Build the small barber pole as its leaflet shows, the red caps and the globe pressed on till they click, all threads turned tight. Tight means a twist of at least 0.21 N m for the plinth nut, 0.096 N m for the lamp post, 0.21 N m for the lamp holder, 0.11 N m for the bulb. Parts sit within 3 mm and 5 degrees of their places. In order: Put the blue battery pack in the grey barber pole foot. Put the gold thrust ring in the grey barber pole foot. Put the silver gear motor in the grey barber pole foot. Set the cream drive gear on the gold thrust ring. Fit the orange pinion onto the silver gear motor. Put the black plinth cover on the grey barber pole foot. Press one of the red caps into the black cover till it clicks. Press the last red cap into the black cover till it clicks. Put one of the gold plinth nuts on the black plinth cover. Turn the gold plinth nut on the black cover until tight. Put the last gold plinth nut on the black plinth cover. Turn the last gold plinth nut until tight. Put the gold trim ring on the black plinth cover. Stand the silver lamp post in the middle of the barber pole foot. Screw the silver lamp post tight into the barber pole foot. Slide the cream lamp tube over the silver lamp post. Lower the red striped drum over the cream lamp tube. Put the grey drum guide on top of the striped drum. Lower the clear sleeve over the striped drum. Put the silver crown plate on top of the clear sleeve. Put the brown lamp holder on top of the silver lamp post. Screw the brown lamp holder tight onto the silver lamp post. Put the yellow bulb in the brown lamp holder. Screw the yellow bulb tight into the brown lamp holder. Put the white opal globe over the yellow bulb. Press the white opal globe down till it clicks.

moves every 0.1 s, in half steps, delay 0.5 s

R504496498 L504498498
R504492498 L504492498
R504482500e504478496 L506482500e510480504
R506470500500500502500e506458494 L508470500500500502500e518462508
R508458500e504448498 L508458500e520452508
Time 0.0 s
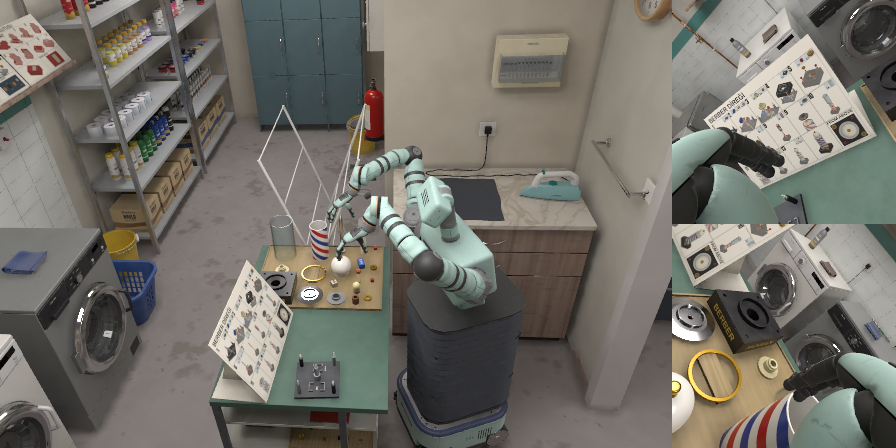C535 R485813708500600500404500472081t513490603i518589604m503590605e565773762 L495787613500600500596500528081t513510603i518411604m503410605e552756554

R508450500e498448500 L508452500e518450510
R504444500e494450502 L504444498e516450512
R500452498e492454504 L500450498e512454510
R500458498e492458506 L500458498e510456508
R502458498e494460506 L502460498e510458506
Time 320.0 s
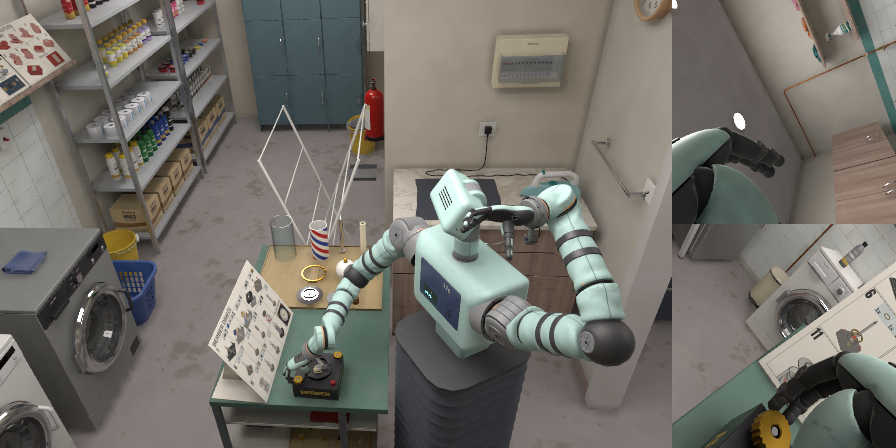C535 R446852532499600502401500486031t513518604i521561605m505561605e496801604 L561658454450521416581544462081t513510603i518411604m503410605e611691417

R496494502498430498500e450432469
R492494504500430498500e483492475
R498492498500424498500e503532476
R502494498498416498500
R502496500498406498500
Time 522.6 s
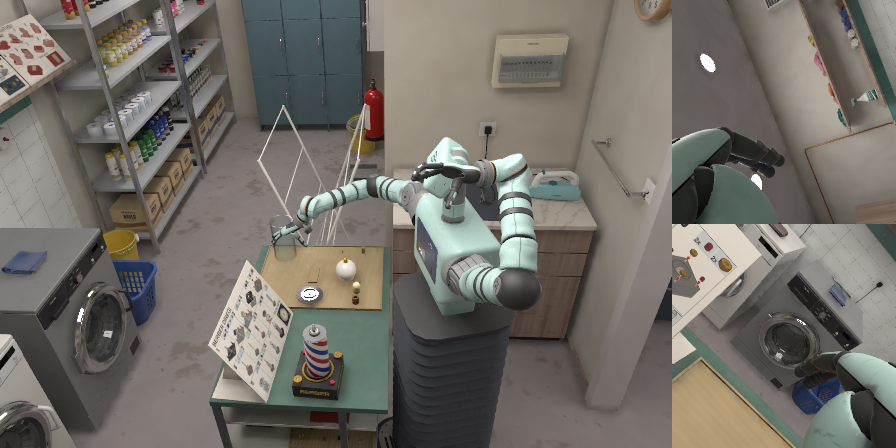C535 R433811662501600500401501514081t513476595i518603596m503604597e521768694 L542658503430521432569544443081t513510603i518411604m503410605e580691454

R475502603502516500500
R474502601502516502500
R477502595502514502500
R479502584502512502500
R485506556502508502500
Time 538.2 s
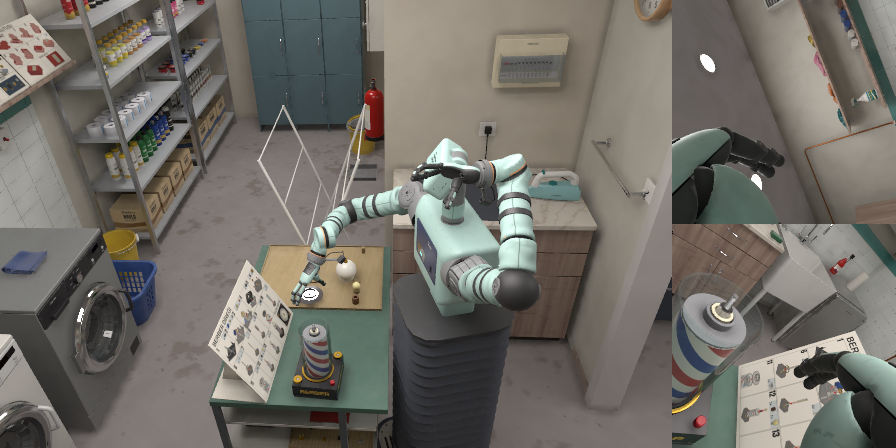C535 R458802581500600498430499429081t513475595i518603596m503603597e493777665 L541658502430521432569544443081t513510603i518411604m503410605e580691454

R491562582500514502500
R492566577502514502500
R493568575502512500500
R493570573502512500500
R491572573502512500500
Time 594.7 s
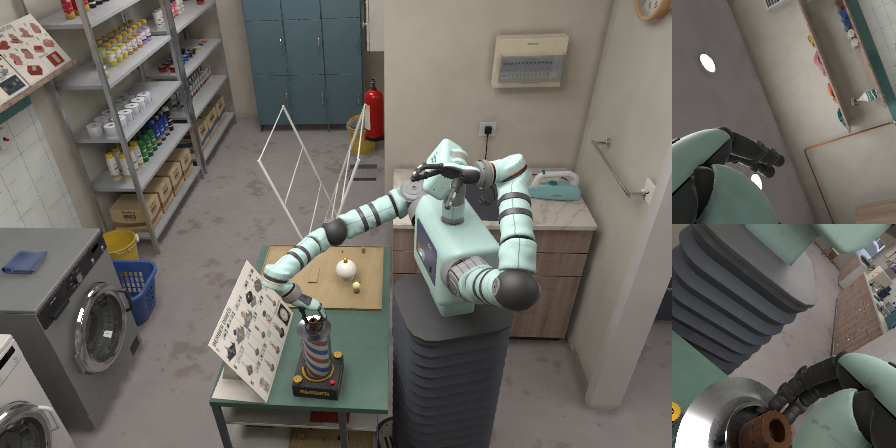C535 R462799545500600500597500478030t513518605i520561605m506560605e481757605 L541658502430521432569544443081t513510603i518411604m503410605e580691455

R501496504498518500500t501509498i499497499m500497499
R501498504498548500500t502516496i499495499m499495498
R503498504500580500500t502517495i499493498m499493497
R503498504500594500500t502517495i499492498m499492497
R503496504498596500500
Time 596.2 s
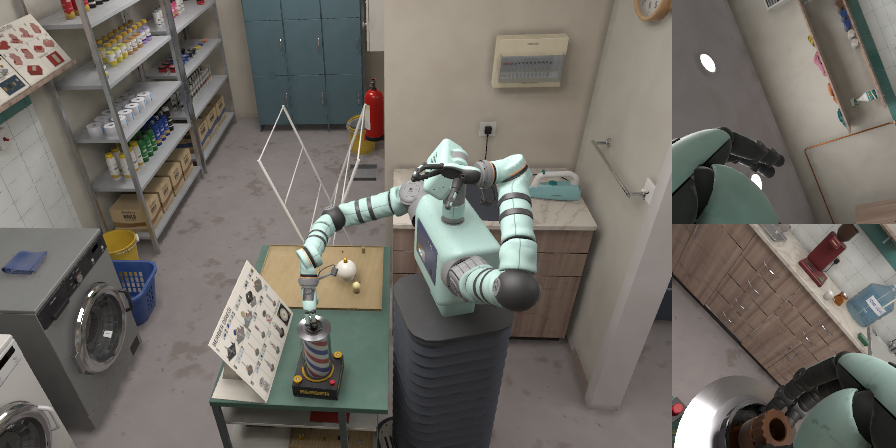C535 R462799545500600501479501402020t512523604i521556605m505555605e480766638 L542658502430521432569544443081t513510603i518411604m503410605e580691454

R502498500502598502500
R502496500502590502500
R500496500502556502500
hold
Rt505516495
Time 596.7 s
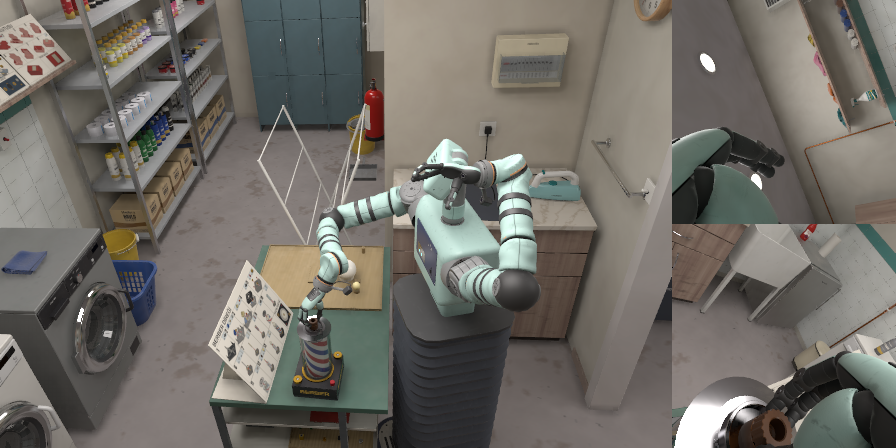C535 R462799545501600500410500457020t512523604i521556605m505555605e478764632 L542658502430521432569544443081t513510603i518411604m503410605e580691455

hold
Rt504512497i499494499m500495499
Rt501504499i500498499m500498499
Rt499500500i500501500m500501500
Rt499499500m500502500
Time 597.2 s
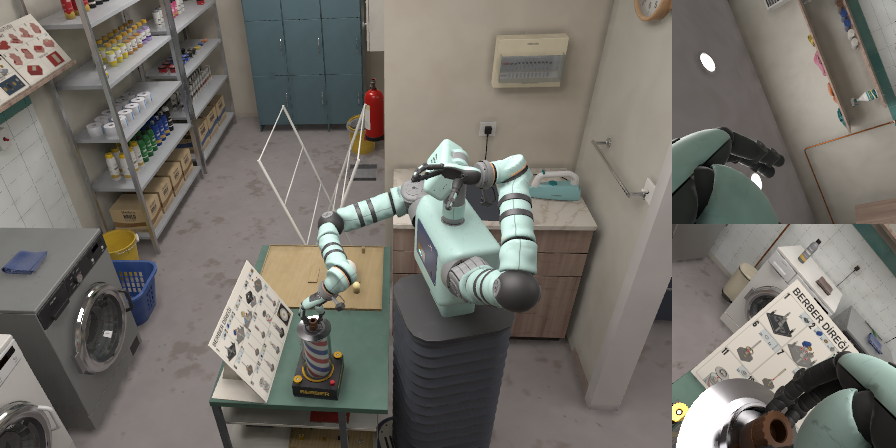C535 R462799545499600500400499509020t511523604i520556605m505556605e478758618 L542659502430521432569544443081t513510603i518411604m503410605e580691455

Rt499499500i500502500m500502500
Rt500498500i500503500m500503500
hold
hold
hold
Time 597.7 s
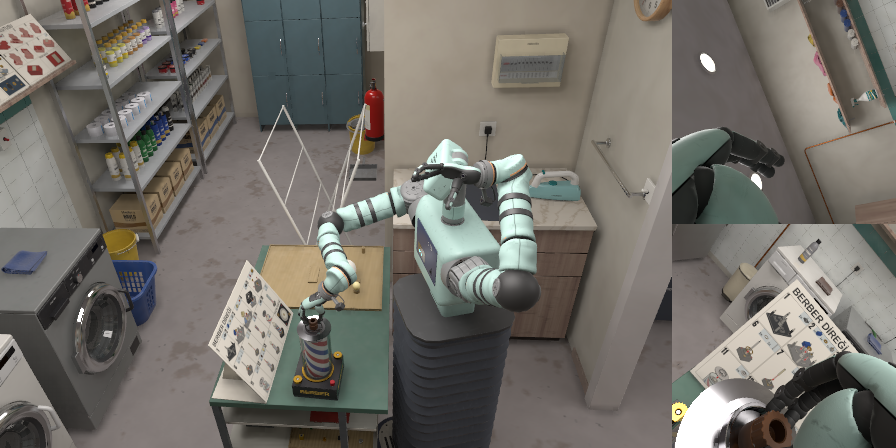C535 R462799545500600500400500508023t511521604i521556605m505556605e478758617 L542658502430521432569544443081t513510603i518411604m503410605e580691455

R503498504500496500500t501499500
R503496504500486500500
R503496504500454500500t502499500m501501500
R501498504500422500500i499501500
R501498506498406498500t501500500
R501496506498402498500
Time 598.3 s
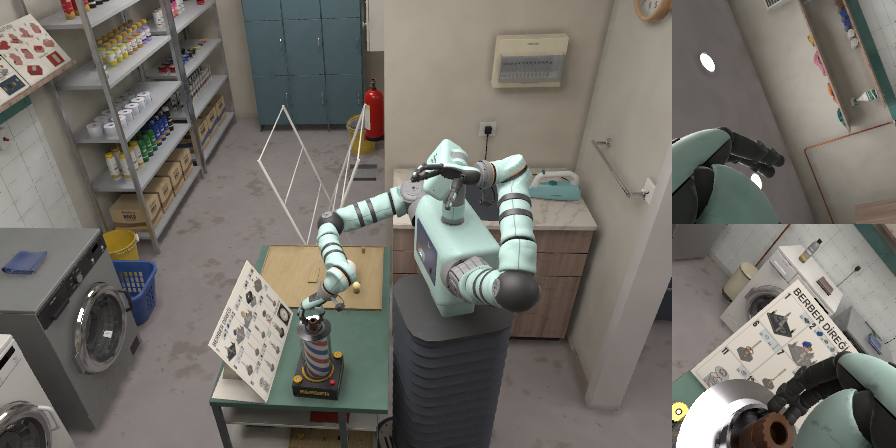C535 R462799545500600500400500508028t511519604i521559605m505559605e478758617 L541659502430521432569544443081t513510603i518411604m503410605e580691455

R501496504498402500500
R500498502498402500500
R500496502498402500500
R500496502498402500500
R500496500500402498500
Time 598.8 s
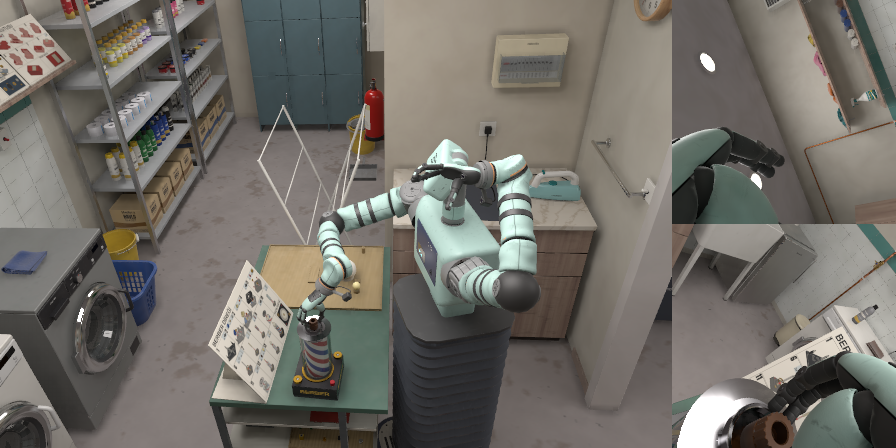C535 R462799545501600501409501458030t512518604i520560605m506560605e479764629 L542658502430521432569544443081t513510603i518411604m503410605e580691455

R500496500500402498500e498502464
R500496502500402498500
R502496502500402498500
R502496500500402500500
R502496500500402500500
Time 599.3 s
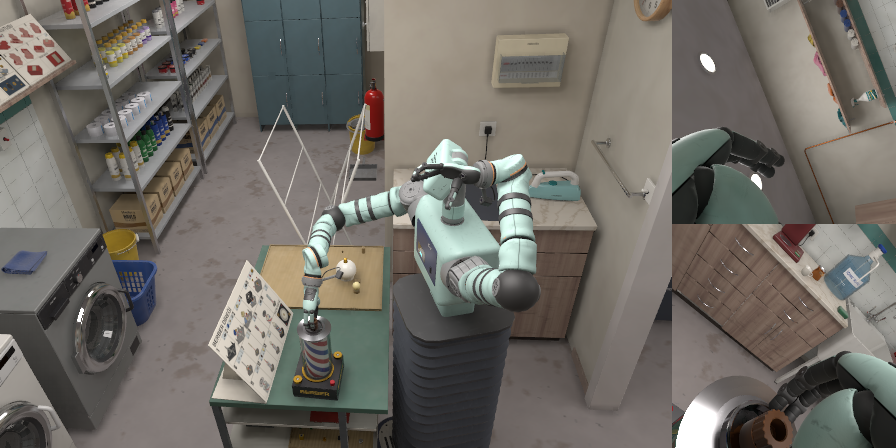C535 R462799545499600501479501402030t512518604i520560605m506560605e480766639 L542658502430521432569544443081t513510603i518411604m503410605e580691455

R504496501500404500500
R504496501500410500500
R502496502502444502500
R501496504502480502500
hold
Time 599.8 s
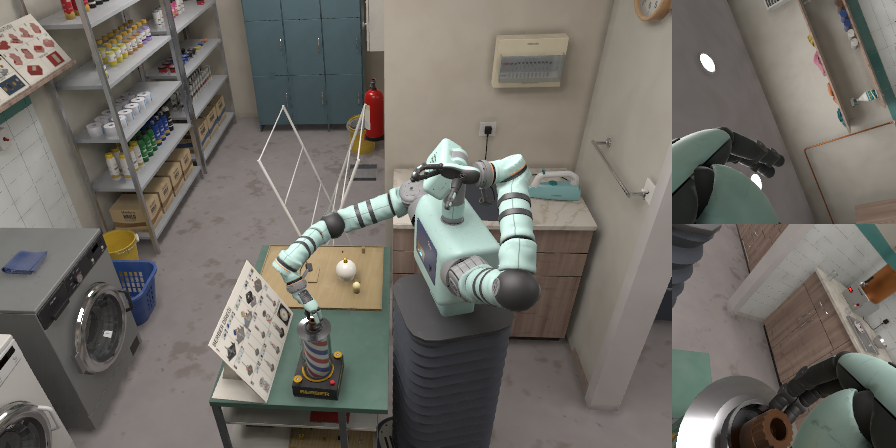C535 R462799545500600500566500425030t512518604i520560605m506560605e479763623 L541659502430521432569544443081t513510603i518411604m503410605e580691454

hold
hold
hold
Rt500505500i500496500m500495500
R504498499500500502500
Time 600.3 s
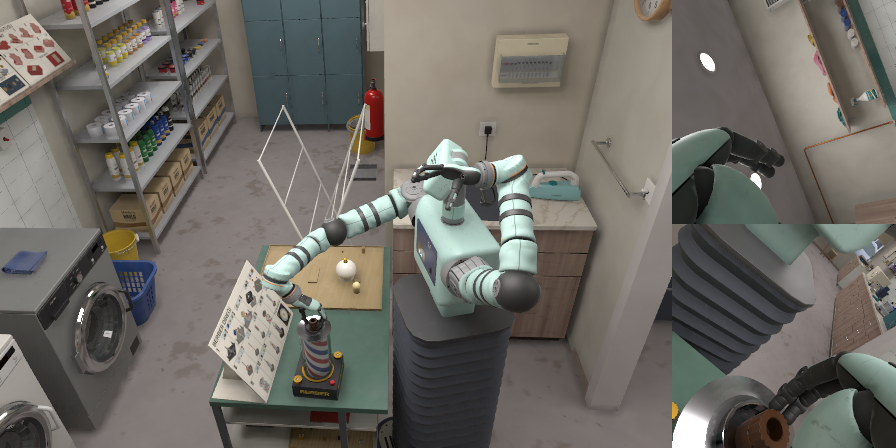C535 R462799544501600500598499478030t512518604i520560605m506560605e481756605 L542659501430521432569545443081t513510603i518411604m503410605e580691454

R502498502500502502500t500505500i500496500
R503496504500504500500t500499500i500496500m500495500
R503496504500508500500t500501500i501500500m500499500
R503498504500518500500t501508498i500497499m500497499
R501498504500550500500t502515496i499495499m499495498
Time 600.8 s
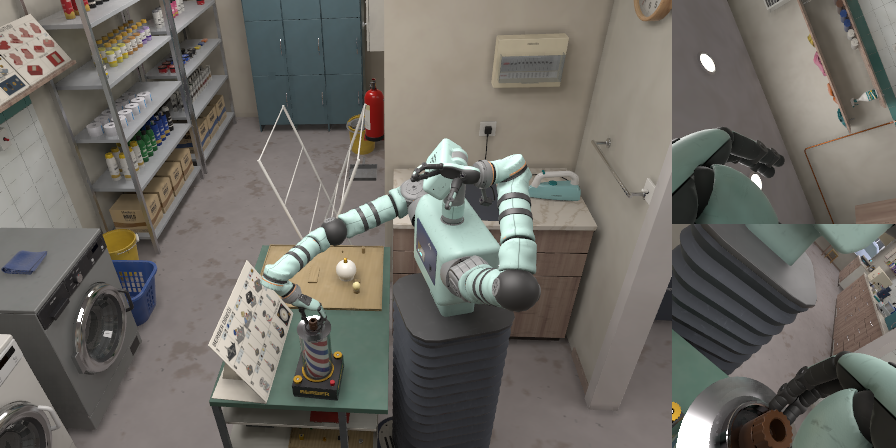C535 R462799545500600500598500478029t512519604i520560605m506560605e481756605 L541658502430521432569544443081t513510603i518411604m503410605e580691454

R501498504500580500500t502518495i499493498m499493497
R501496504498594500500
R503496504498596500500i499492498m500492497
R503496504498596500500
R503496504498596500500
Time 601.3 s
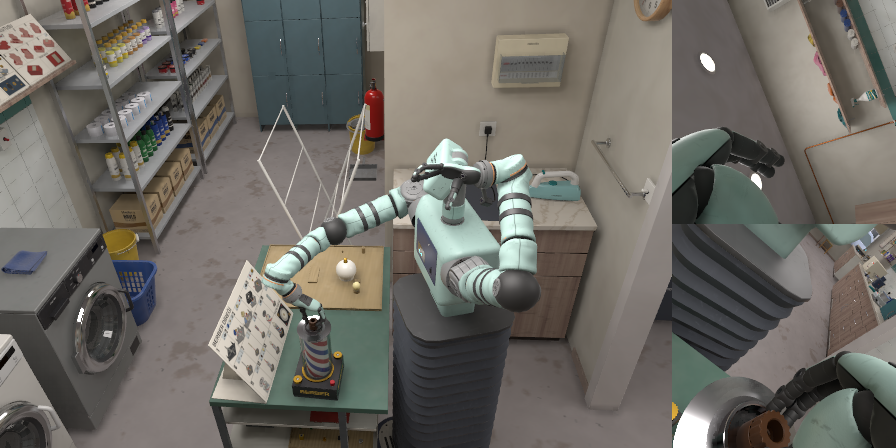C535 R462799545500600501596501471023t512520605i520557605m506556605e480757607 L542658502430521432569544443081t513510603i518411604m503410605e580691454

R504498501498598500500e506508558
R504498501498598500500
R502496502498596500500
R504498501498596500500e498494502
R504498501498596502500
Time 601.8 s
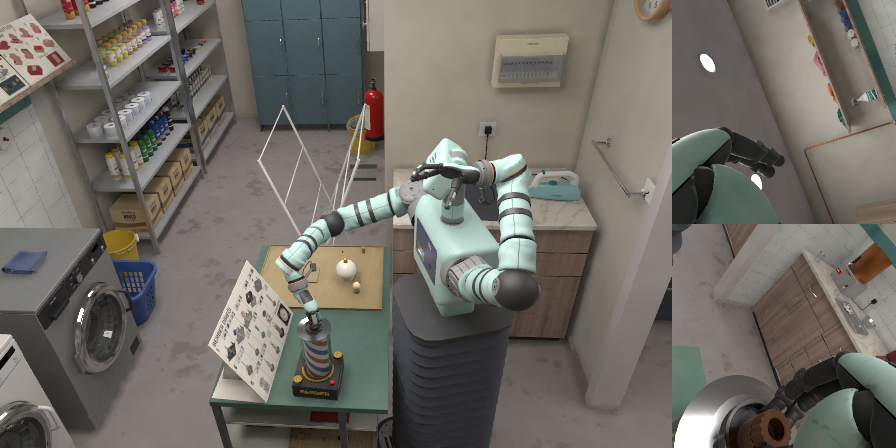C535 R461799545499600502542502409021t512523604i520556605m505555605e479764630 L541658502430521432569544443081t513510603i518411604m503410605e580691454

R504496501498596502500t504516495
R504496499498598502500
R502496500500598502500
R502496500500598500500
R504496499500590502500
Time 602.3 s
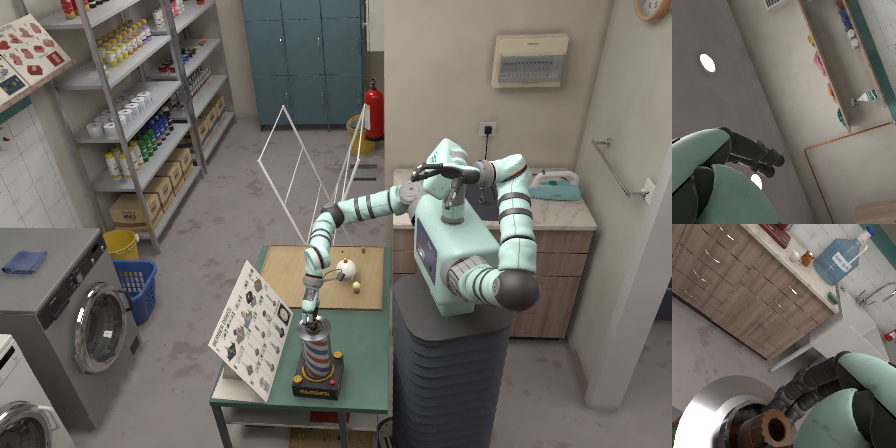C535 R462799545500600501453501412021t511523604i520556605m505555605e479763638 L541658502430521432569544443081t513510603i518411604m503410605e580691454

R502496500503556504500
R500496500502520502500
hold
hold
R500498502500500500500t505516496
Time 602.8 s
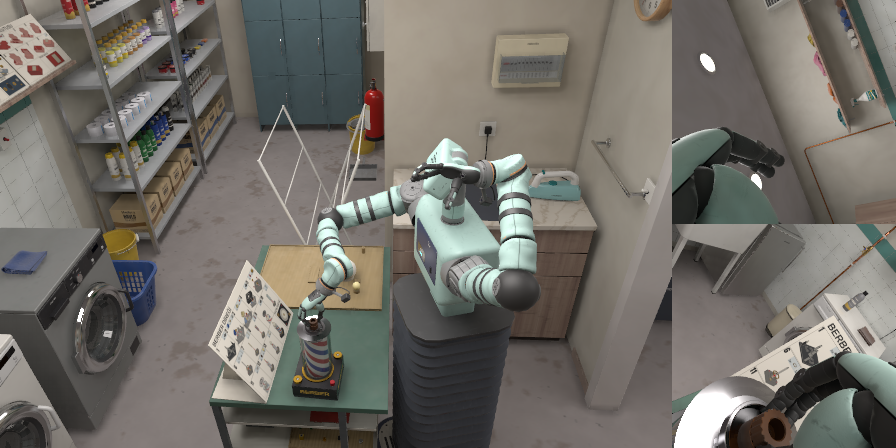C535 R462799545501600499401501484021t512522604i520556605m505555605e477759624 L542658502430521432569544443081t513510603i518411604m503410605e580691454

hold
R502496502
hold
Rt502510498i499495499m500495499
R502496500t500502500i500499500m500499500
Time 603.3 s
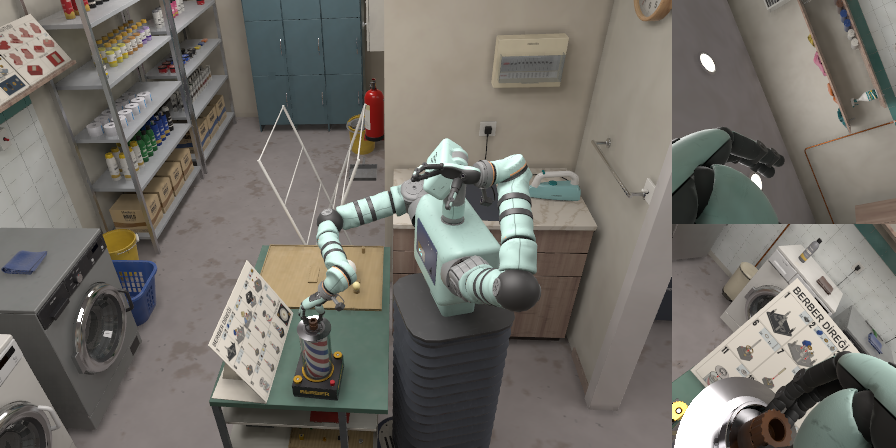C535 R462799545500600500400500508021t511522604i520556605m505555605e477756618 L542658502430521432569544443081t513510603i518411604m503410605e580691454

R502496498t500499500i500501500m500501500
Rt500499500i500501500m500502500
Rt500498500i500502500
Rt501498500i500503500m500502500
Rt501497500m500502500
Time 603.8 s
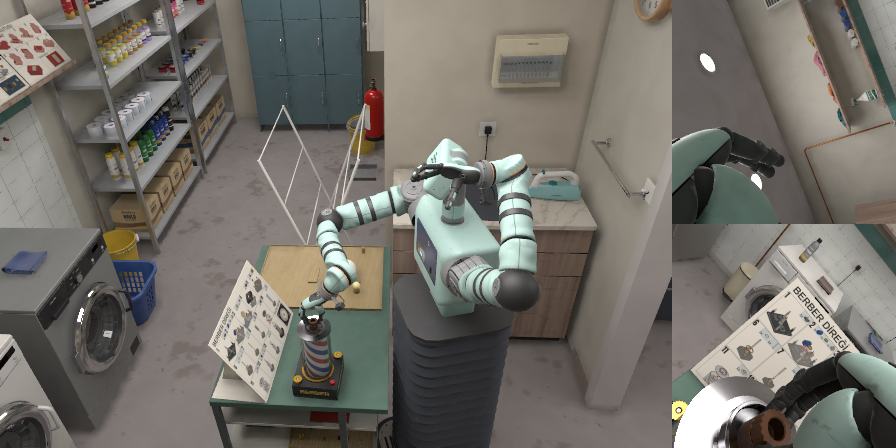C535 R462799545500600500400500508021t512522604i520556605m505555605e477756618 L541658502430521432569544443081t513510603i518411604m503410605e580691454

Rt501498500i500501500
Rm500502500
hold
R503498504500498500500t500501500
R503498504500496500500i500501500
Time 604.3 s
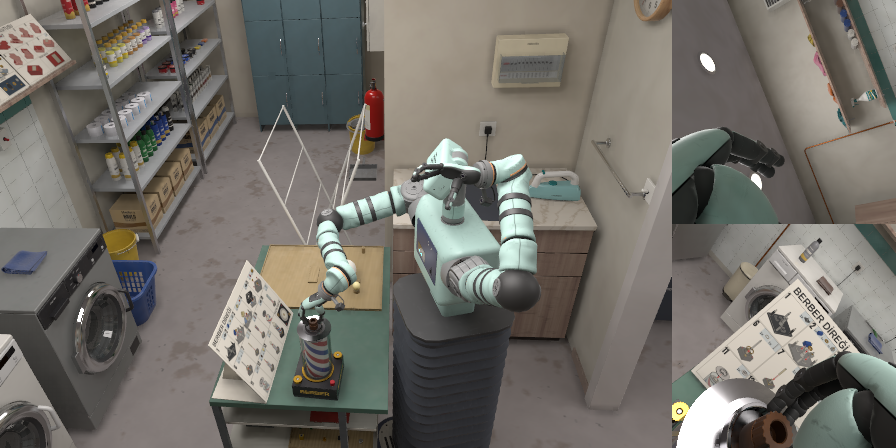C535 R462799545500600500400500508026t512519605i520559605m505558606e477755617 L542659502430521432569544443081t513510603i518411604m503410605e580691454

R501496504500478500500
R501496504500442500500
R501498504500414500500
R501498504500404500500
R501496504498402500500
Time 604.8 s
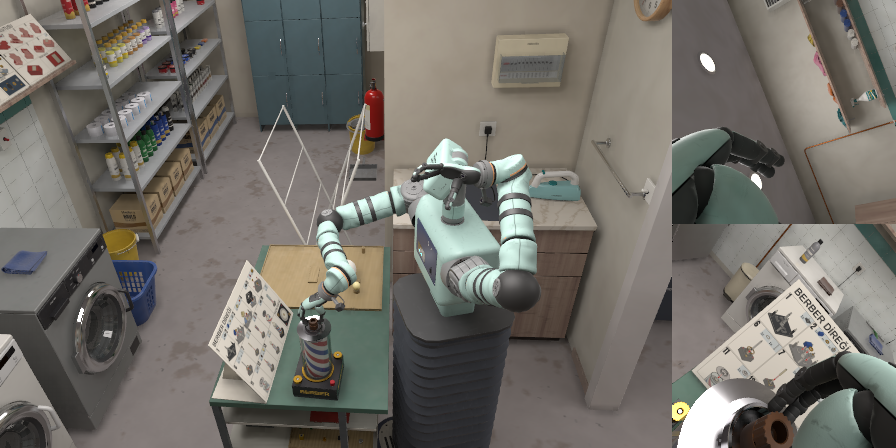C535 R462799545500600500400500507030t512518605i520560605m505560606e477756617 L542659502430521432569544443081t513510603i518411604m503410605e580691454

R503496504498402500500
R502496502498402498500
R500496500498402498500
R500498500498402498500
R500496502500404498500
